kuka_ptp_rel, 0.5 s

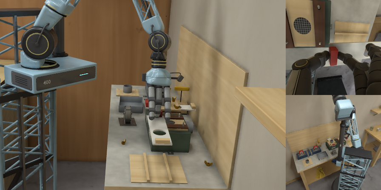R joints -44 28 -23 125 0 25 72, 567 174 178, 13 -14 -98, 65 -73 19, 14, tips 0 -20 175, 30 96 176, 0 17 178, -30 100 174. Torso joints 662. Camera 1332 -962 672, -57 77 -30, 79 61 6

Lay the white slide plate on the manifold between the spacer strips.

PTP_REL {A1 11.36, A2 -5.54, A3 14.98, A4 7.97, A5 -9.18, A6 -9.75, A7 -31.64}
GRIP(0.0)
SET_ring({ring_x 0.0, ring_y -0.9, ring_z 0.5})
